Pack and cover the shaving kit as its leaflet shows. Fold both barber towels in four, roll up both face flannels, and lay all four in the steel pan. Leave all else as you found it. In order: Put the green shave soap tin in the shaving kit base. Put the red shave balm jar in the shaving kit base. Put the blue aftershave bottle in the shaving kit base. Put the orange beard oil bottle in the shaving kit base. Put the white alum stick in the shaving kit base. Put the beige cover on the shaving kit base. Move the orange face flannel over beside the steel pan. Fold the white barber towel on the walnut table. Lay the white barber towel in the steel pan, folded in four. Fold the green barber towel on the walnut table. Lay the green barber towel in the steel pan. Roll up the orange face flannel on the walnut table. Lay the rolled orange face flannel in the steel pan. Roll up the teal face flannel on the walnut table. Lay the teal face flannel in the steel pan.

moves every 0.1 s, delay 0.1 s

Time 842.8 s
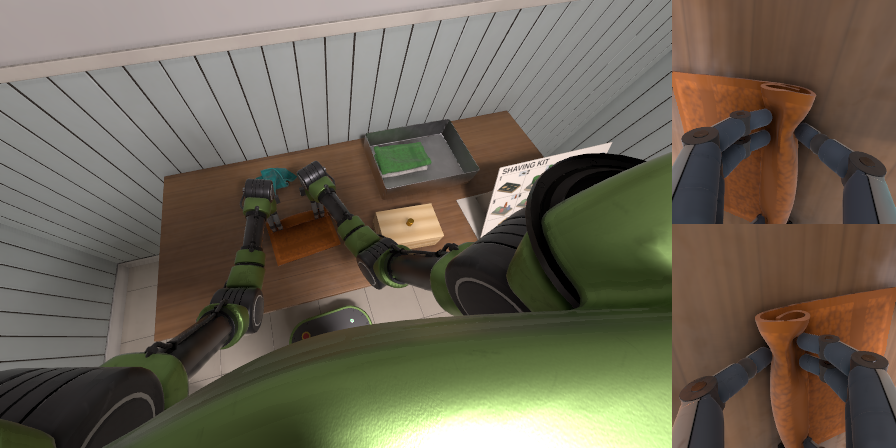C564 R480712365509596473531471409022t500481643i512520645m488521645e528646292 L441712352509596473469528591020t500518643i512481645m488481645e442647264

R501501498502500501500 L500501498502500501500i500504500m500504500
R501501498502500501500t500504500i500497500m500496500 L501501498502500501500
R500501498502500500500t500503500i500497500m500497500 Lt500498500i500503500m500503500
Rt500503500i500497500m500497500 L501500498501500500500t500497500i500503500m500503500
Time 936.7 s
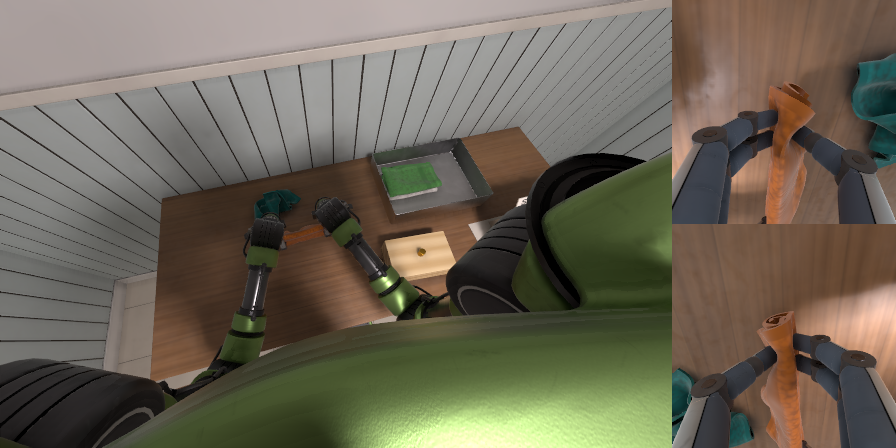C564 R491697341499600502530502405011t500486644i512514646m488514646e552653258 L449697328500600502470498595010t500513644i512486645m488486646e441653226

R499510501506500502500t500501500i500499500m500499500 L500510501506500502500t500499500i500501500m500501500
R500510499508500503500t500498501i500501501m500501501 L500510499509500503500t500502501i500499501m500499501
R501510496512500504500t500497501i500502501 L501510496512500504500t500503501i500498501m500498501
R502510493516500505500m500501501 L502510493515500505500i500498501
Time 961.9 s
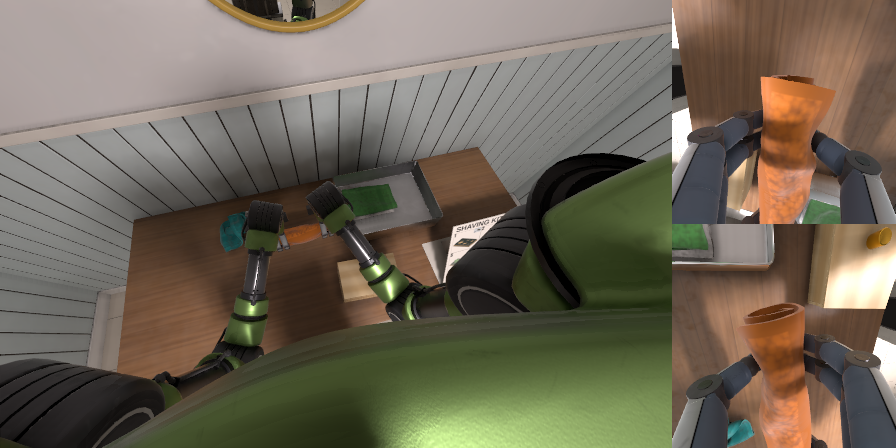C564 R490688336505598483530482406021t500480646i512519647m488519647e545653265 L454688325505598484470517594021t500519646i512482647m488481647e443653235

B500494500
B500493500
B500491500
B500490500
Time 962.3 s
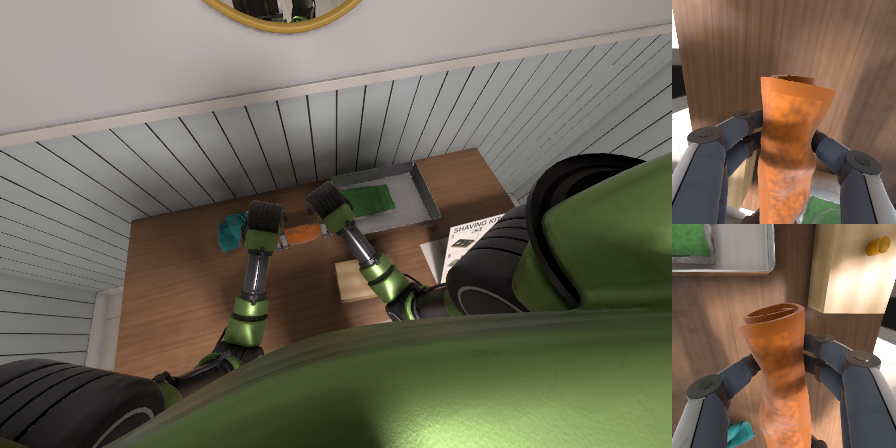C564 R490688336505598483530482406021t500480646i512519647m488519647e545653265 L454688325505598484470517594021t500519646i512482647m488481647e443653235

B500490500
B500490499
B500490499
B500490500
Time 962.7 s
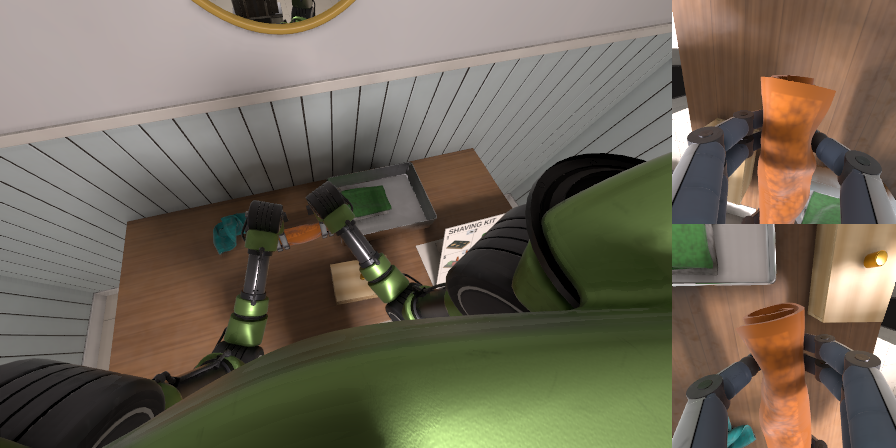C564 R489688336505598483530482406021t500480646i512519647m488519647e545653265 L454688325505598484470517594021t500519646i512482647m488481647e443653235

B500490500
B500491500
B500492500
B500493500
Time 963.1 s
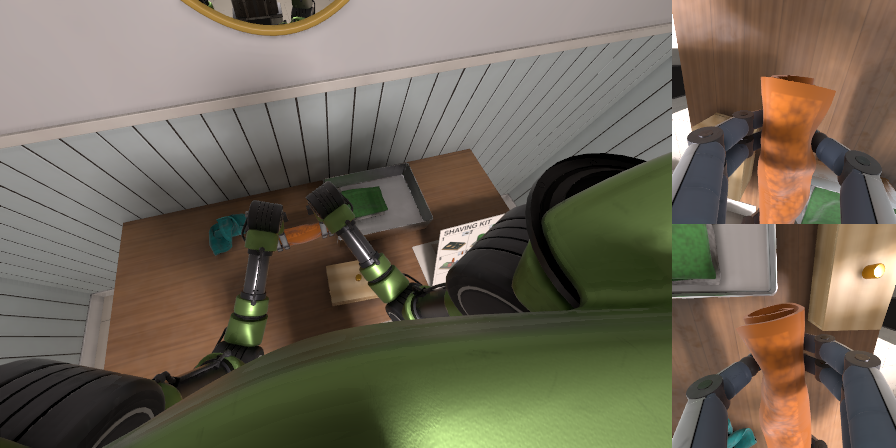C564 R489688336505598483530482406021t500480646i512519647m488519647e545653265 L454688325505598484470517594021t500519646i512482647m488481647e442653235

B500494500
B500495500
B500496500
hold
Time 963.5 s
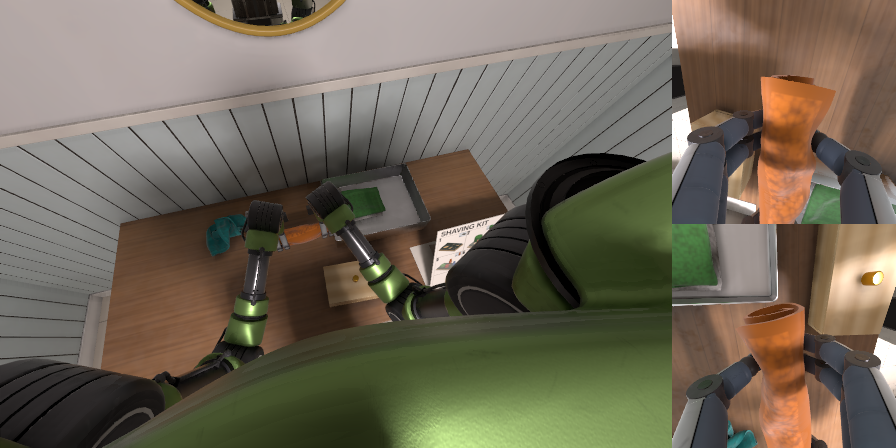C564 R489688336505598483530482406021t500480646i512519647m488519647e545653265 L454688325505598484470517594021t500519646i512482647m488481647e443653235

hold
B500499500
B500497500
B500495500
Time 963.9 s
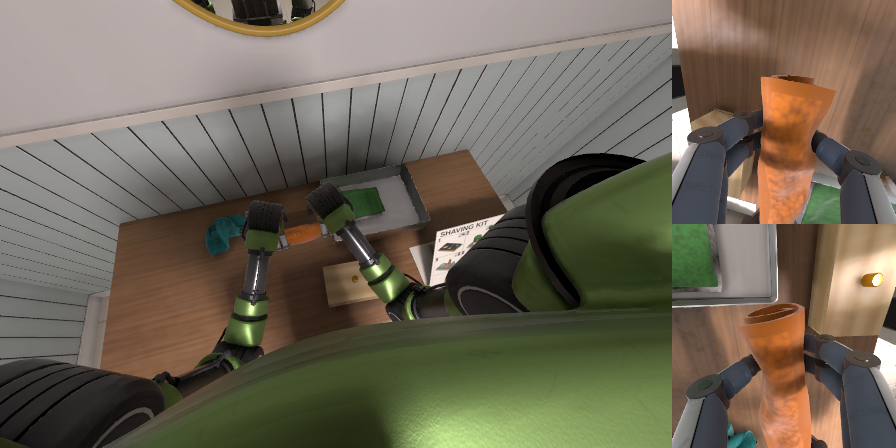C564 R490688336505598483530482406021t500480646i512519647m488519647e545653265 L454688325505598484470517594021t500519646i512482647m488481647e443653235

B500494500
B500493500
B500491500
B500490500
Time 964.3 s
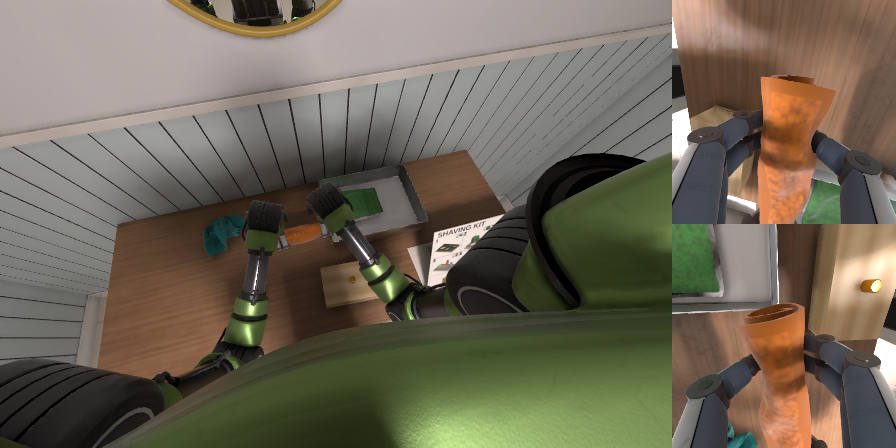C564 R489688336505598483530482406021t500480646i512519647m488519647e545653265 L454688325505598484470517594021t500519646i512482647m488481647e443653235

B500490500
B500490499
B500490499
B500490500
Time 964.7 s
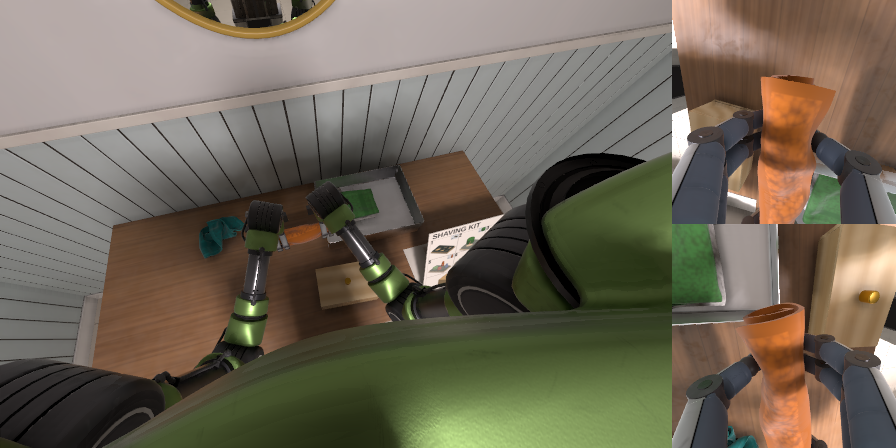C564 R489688336505598483530482406021t500480646i512519647m488519647e545653265 L454688325505598484470517594021t500519646i512482647m488481647e443653235

B500490500
B500491500
B500492500
B500493500
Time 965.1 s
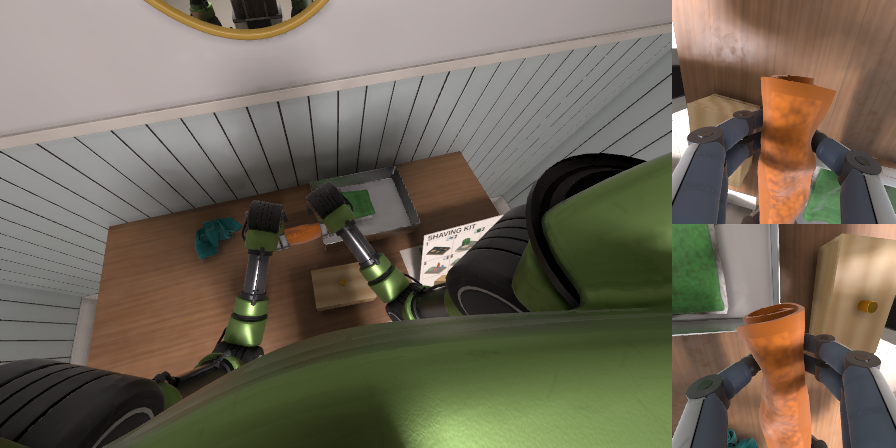C564 R489688336505598483530482406021t500480646i512519647m488519647e545653265 L454688325505598484470517594021t500519646i512482647m488481647e442653235

B500494500
B500495500
B500496500
hold
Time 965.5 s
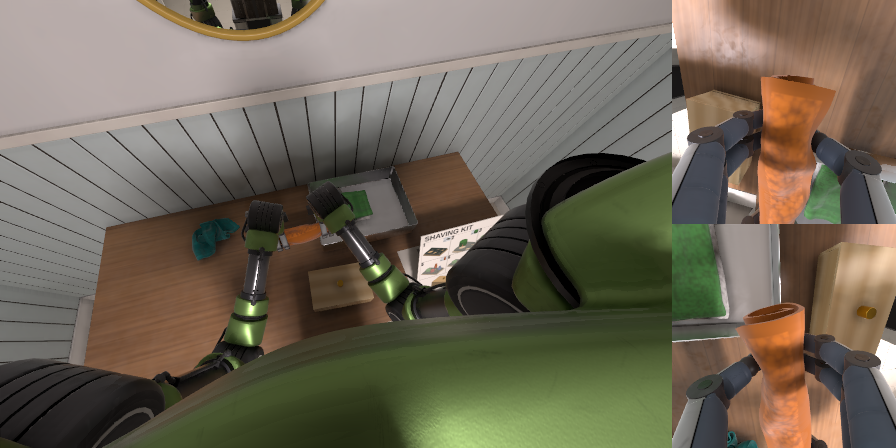C564 R489688336505598483530482406021t500480646i512519647m488519647e545653265 L454688325505598484470517594021t500519646i512482647m488481647e443653235

hold
B500499500
B500497500
B500495500
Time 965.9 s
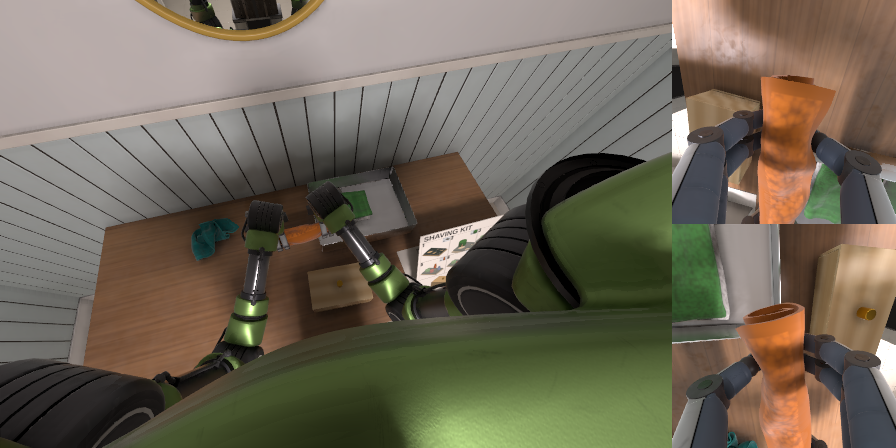C564 R490688336505598483530482406021t500480646i512519647m488519647e545653265 L454688325505598484470517594021t500519646i512482647m488481647e443653235

B500494500
B500493500
B500491500
B500490500
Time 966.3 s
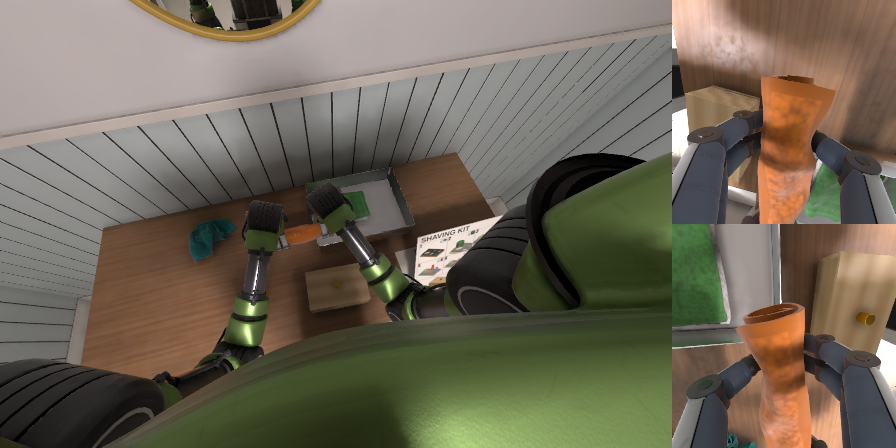C564 R490688336505598483530482406021t500480646i512519647m488519647e545653265 L454688325505598484470517594021t500519646i512482647m488481647e443653235

B500490500
B500490499
B500490499
B500490500
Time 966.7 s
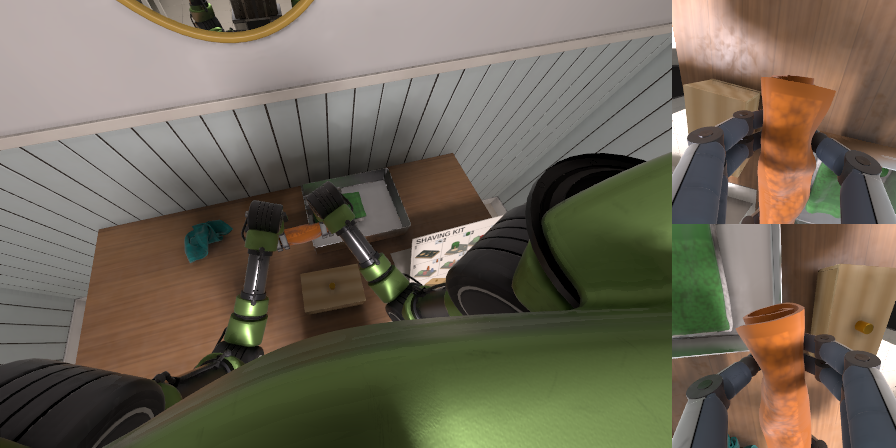C564 R489688336505598483530482406021t500480646i512519647m488519647e545653265 L454688325505598484470517594021t500519646i512482647m488481647e442653235

B500490500
B500491500
B500492500
B500493500
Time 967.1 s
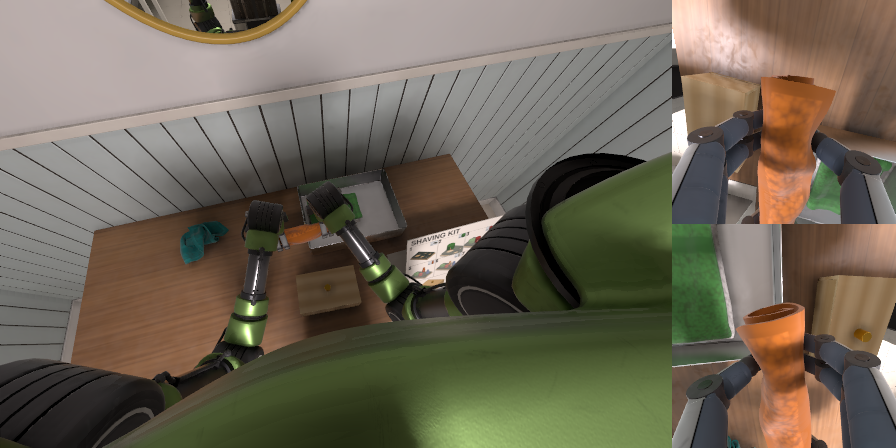C564 R489688336505598483530482406021t500480646i512519647m488519647e545653265 L454688325505598484470517594021t500519646i512482647m488481647e442653235

B500494500
B500495500
B500496500
hold
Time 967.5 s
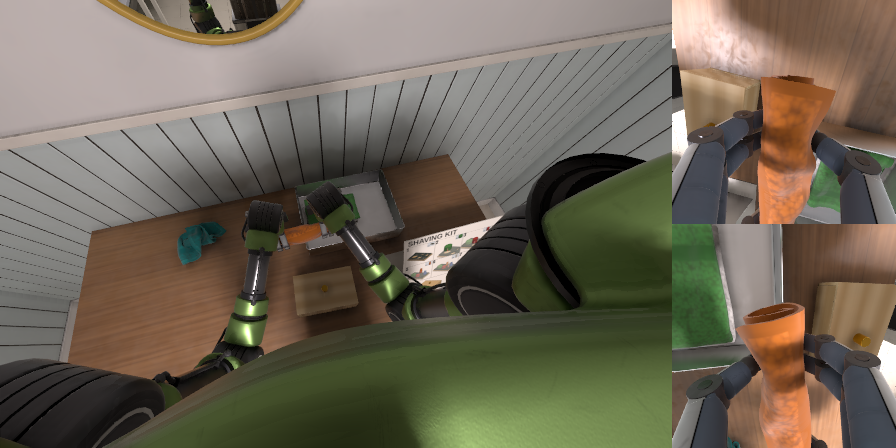C564 R489688336505598483530482406021t500480646i512519647m488519647e545653265 L454688325505598484470517594021t500519646i512482647m488481647e443653235

hold
B500498500
B500496500
B500493500
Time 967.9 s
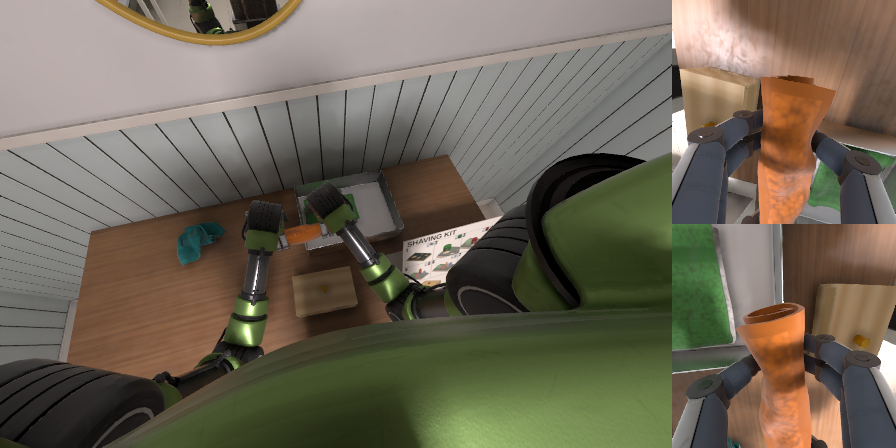C564 R490688336505598483530482406021t500480646i512519647m488519647e546653265 L454688325506598484470517594021t500519646i512482647m488481647e444653235

B500492500
B500490500
B500490499
B500490499
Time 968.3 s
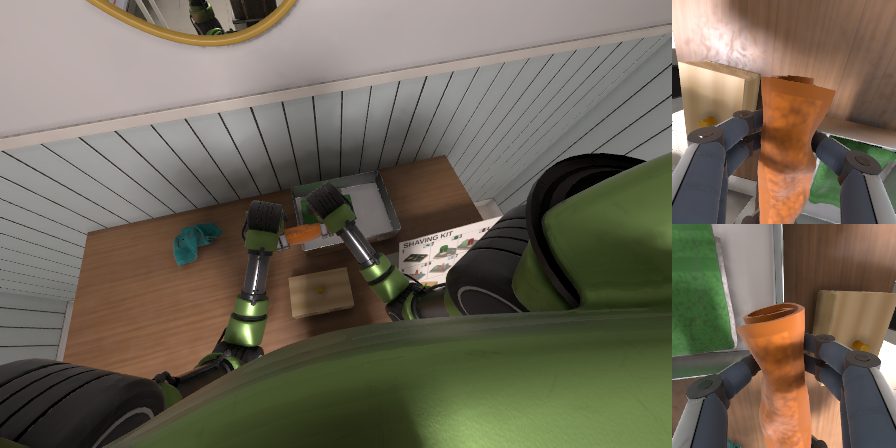C564 R490688336505598483530482406021t500480646i512519647m488519647e545653265 L454688325505598484470517594021t500519646i512482647m488481647e442653235

B500492500
B500493500
L499500499 B500495500
B500497500
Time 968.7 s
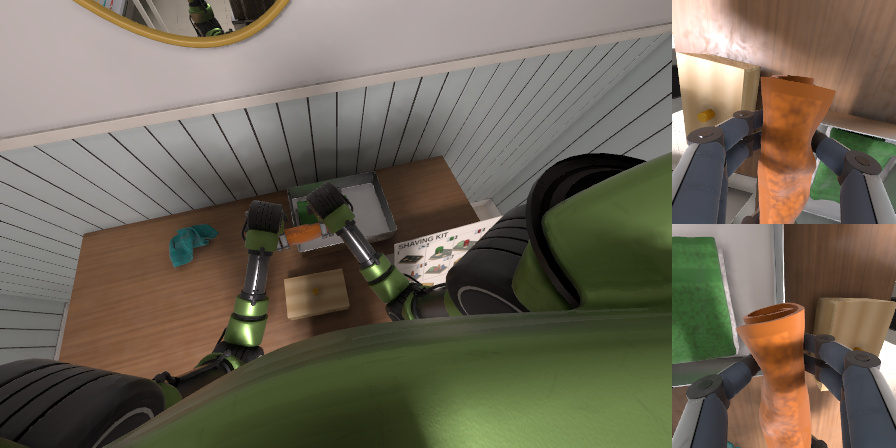C564 R489688336505598483530482406021t500480646i512519647m488519647e545653265 L454688325505598484470517594021t500519646i512482647m488481647e442653235

hold
hold
R501500499 L501500500
R503501501 L503501501
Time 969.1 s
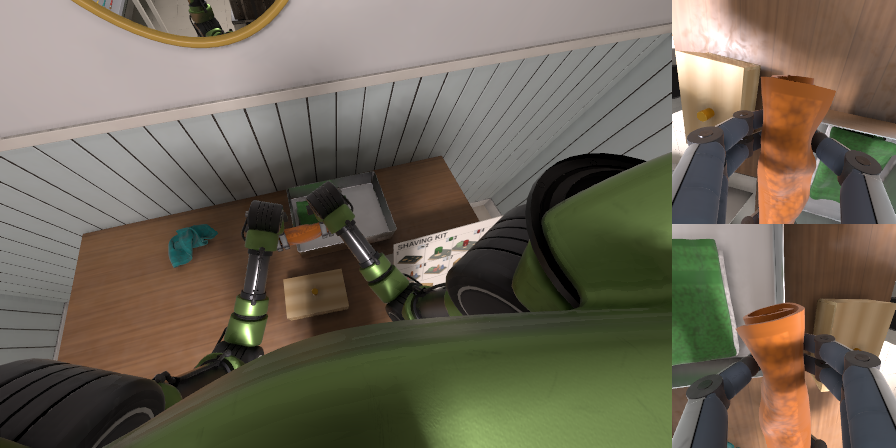C564 R489688336505598483530482406021t500480646i512519647m488519647e545653265 L454688325505598484470517594021t500519646i512482647m488481647e443653235

R508502504500501500500 L507502505500501500500
R513504507499502500500 L512504509499502500500
R518506510499503500500 L517505514499503500500
R521507512499504500500 L520507517498504500500
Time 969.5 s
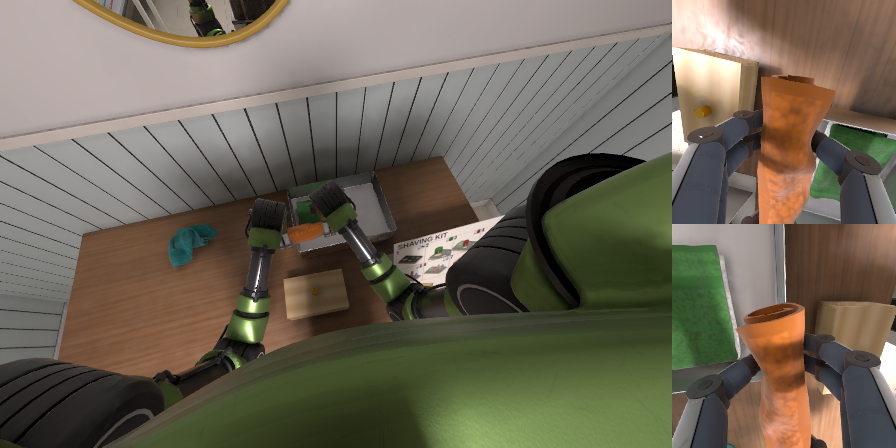C564 R493689338505598482529482406021t500480646i512519647m488519647e546653265 L457689327505598483472518594021t500519646i512482647m488481647e444653238

R524508514499504499500 L523508519499504500500
R525508515499504499500 L524509519499504499500
R525509515499504499500 L524509519499504499500
R525509515499504499500 L524508520499504499500
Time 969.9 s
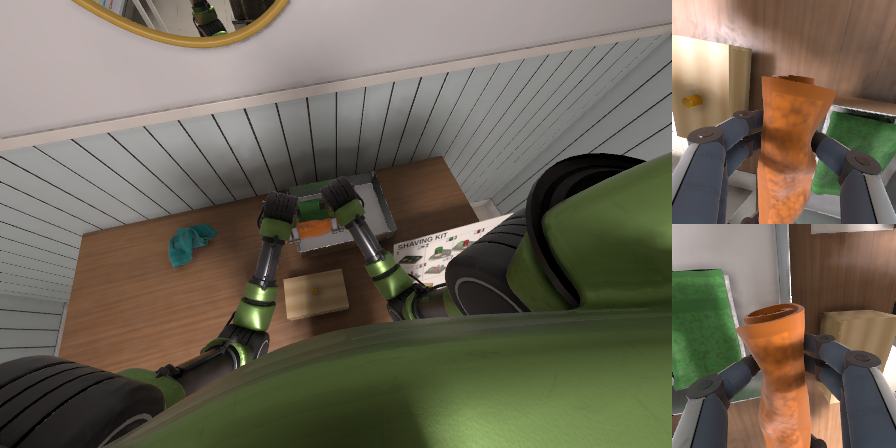C564 R500692343505598481524480405021t500480646i512519647m488519647e546653265 L464692333505598481476520595021t500519646i512482647m488481647e446652245

R525508515499504499500 L524508520499504499500
R525508514499504500500 L524508520499504499500
R523508513499504500500 L522508518499503500500
R520507511499503500500 L518507515499503500500
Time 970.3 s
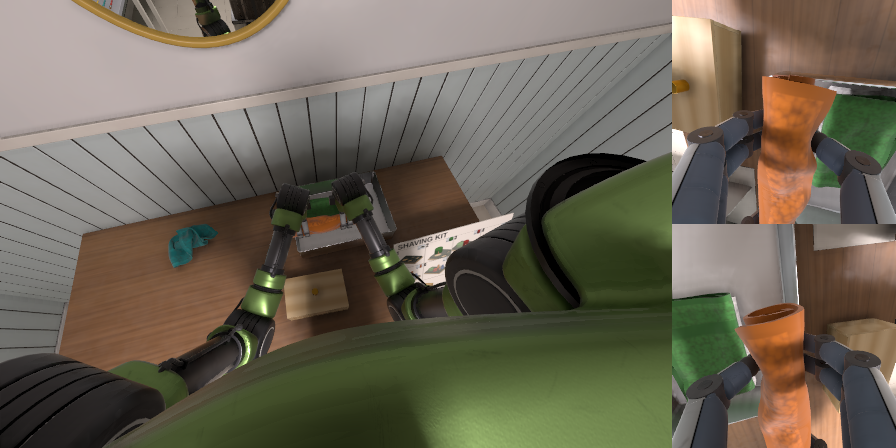C564 R508695347504598479520479404021t500480646i512519647m488519647e546653266 L471695340504598479480522596021t500519646i512482647m488481647e449650253

R514504508499502499500 L513504510
R509502504 L508502506
R505501502 L504501502
R502500500
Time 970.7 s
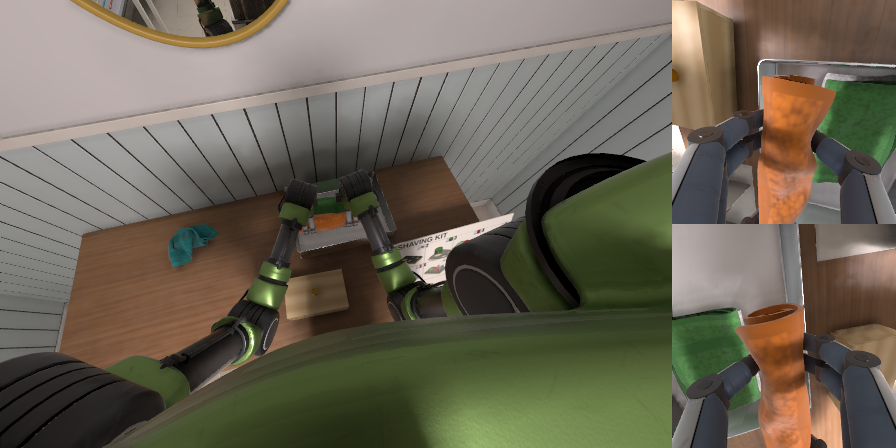C564 R511696350504597478518477404021t500480646i512519647m488519647e545653266 L474696343504597478482522596021t500519646i512482647m488481647e450649256

hold
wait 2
R500501499 L500500500
R500503499 L500503500
R500508499 L500508499499500500500
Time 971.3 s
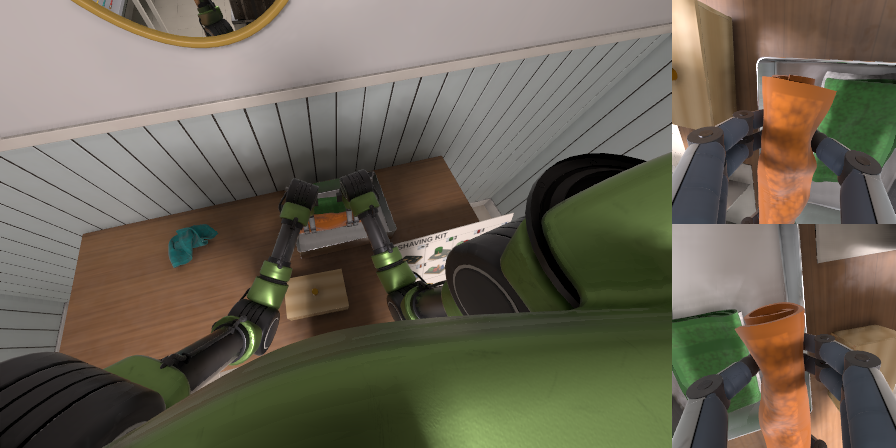C564 R512696350504597478518477404021t500480646i512519647m488519647e545653267 L475696343504598478482522596021t500519646i512482647m488481647e450649256

R499513500499500500500 L499513499
R499519500 L499519499498500499500
R499523501498500500500 L499523500
R499526501 L500527500
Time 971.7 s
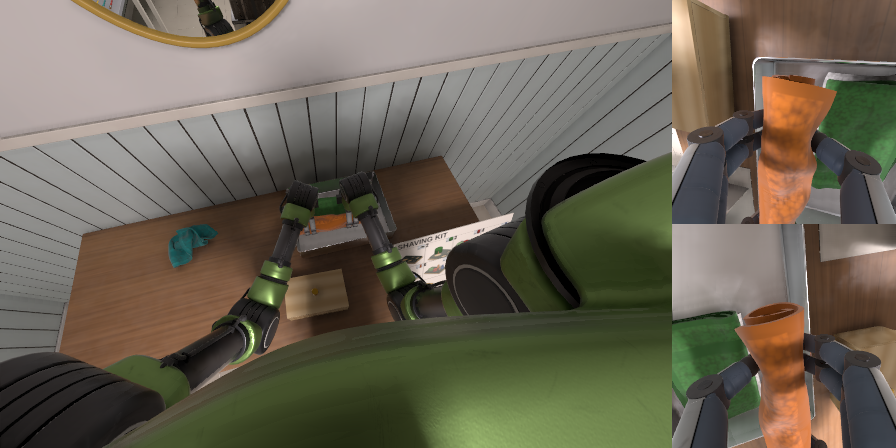C564 R512702350505597477518476405021t500480646i512519647m488519647e545653267 L475702343504597476482524595021t500519646i512482647m488481647e450649257

R499528501 L500528501499499500500
R499528501499499500500 L500529500499499500500
R500528501499499500500 L499528500498499500500
R500528501498499500500 L499528499
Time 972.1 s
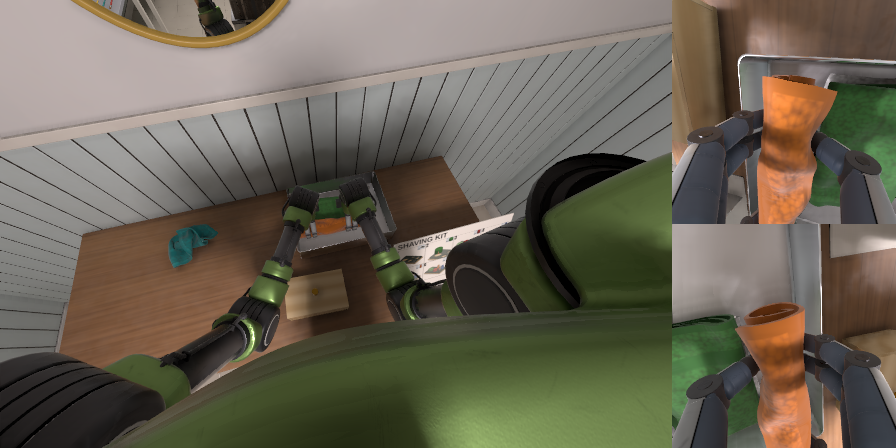C564 R511710351505597475519475405021t500480646i512519647m488519647e545653268 L475710344505597475481525595021t500519646i512482647m488481647e451648258

R500528501 L499527500499500499500
R500525500499500499500 L499525500499500499500
R500522499 L500523499
R500519498 L500519498
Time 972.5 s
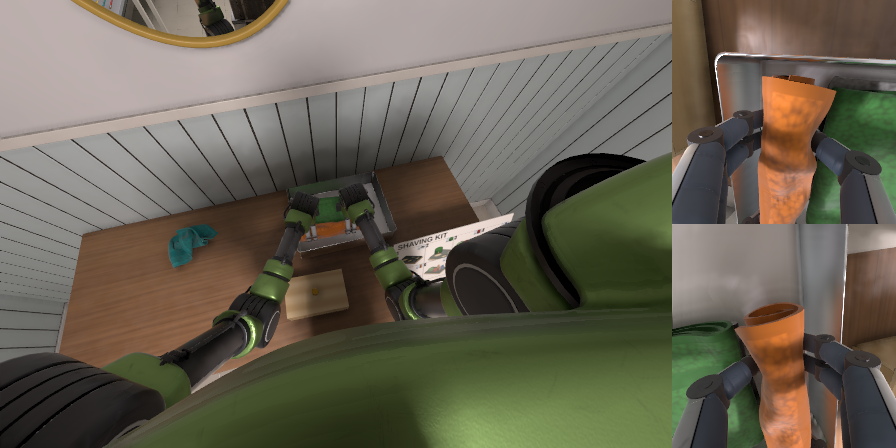C564 R512718351505596473519473406021t500480646i512519647m488519647e544653269 L475718344505596473481527594021t500519646i512482647m488481647e451648259

R500517498500500500500 L500517497
R500515498 L500515497
R500514497 L500515497
R500514497 L500514497
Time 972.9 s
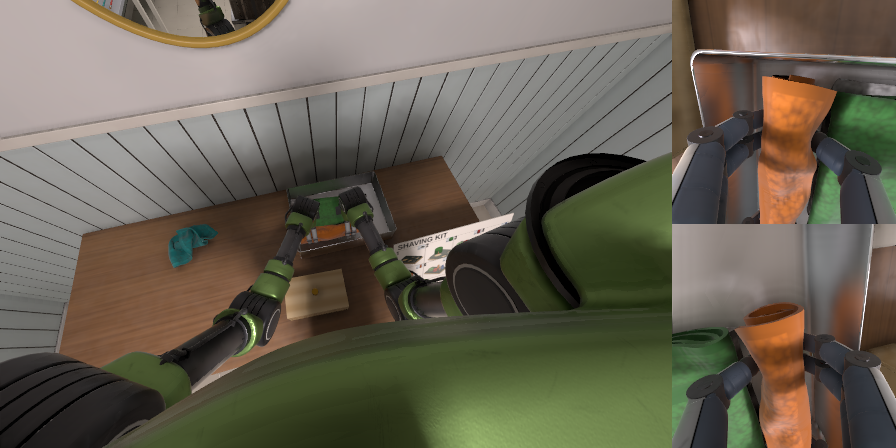C564 R512724351506596473519472406021t500480646i512519647m488519647e544653270 L475724343505596473481528594021t500519646i512482647m488481647e451647260

R500514497 L500514497
R500514497 L500513497
R500513497 L500513497
R500512498 L500512498
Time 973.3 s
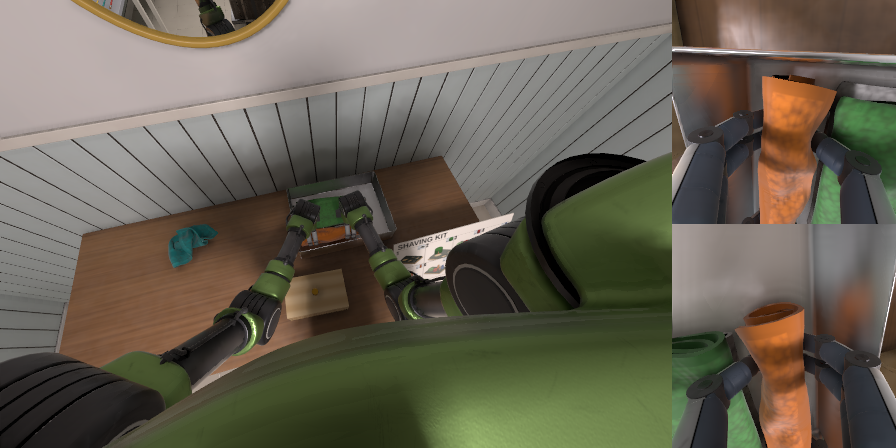C564 R512729350505596473519472406021t500480646i512519647m488519647e544653270 L475729343505596473481528594021t500519646i512482647m488481647e451647261

R500511498 L500511498
R500508498 L500507498
L500505498
L500502499
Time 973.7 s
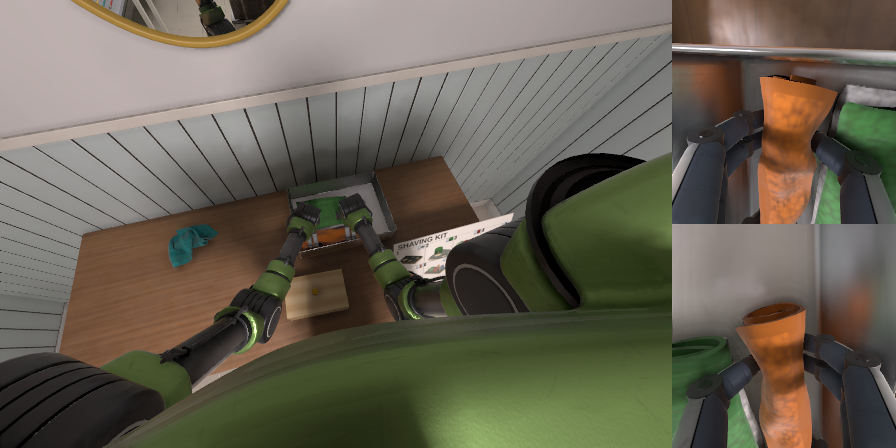C564 R512732350505596473519473406021t500480646i512519647m488519647e544653271 L475732342505596473481528594021t500519646i512482647m488481647e452647262

Rt500500499
hold
R500500499
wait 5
L499499498
hold
hold
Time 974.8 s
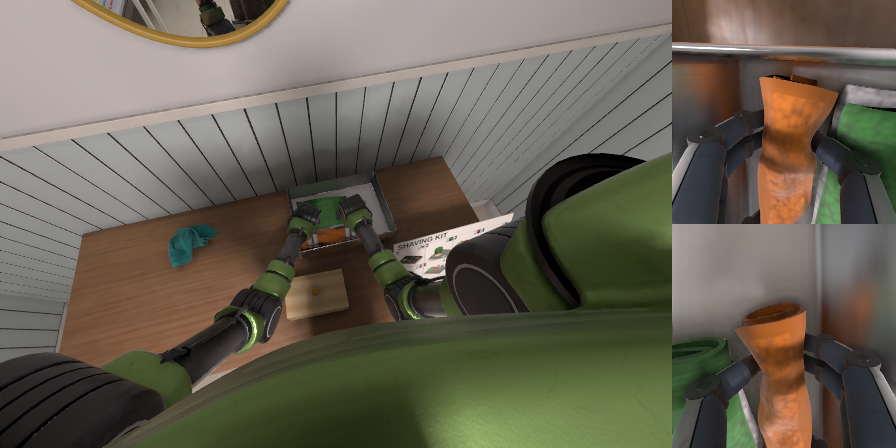C564 R512733350505596473519473406021t500480645i512519647m488519647e544653271 L475732342505596473481527594021t500519646i512482647m488481647e452647262

hold
Rt500498500i500502500m500502500 Lt500501500i500499500m500499500
Lt500502500i500498500m500498500
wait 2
Rt500498500i500502500m500502500 Lt500501500i500499500
Lt500503500i500498500m500498500
R500499498 Li500498500
hold
Rt500498501i500502500m500502500
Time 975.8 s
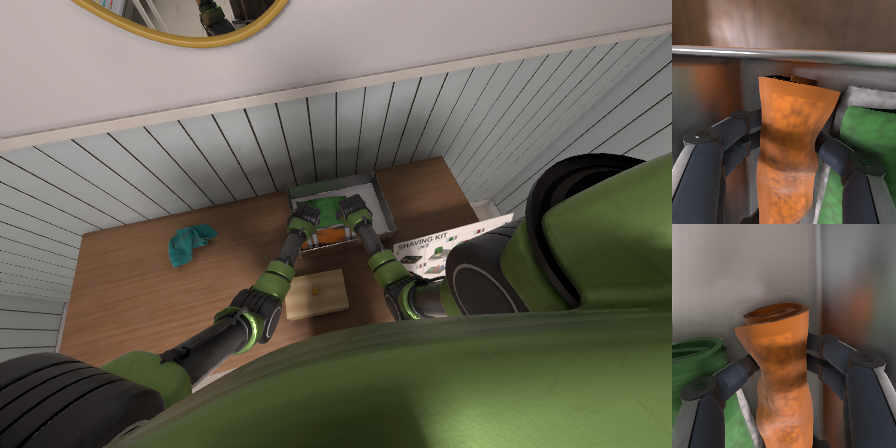C564 R512733350505596473519473406028t500477645i512522647m488522647e544653270 L475732342505596473481527594028t500523646i512478647m488478647e452647262

Rt500497501i500503500m500502500 Lt500502500i500497500m500497500
Rt500497500m500502500
hold
hold
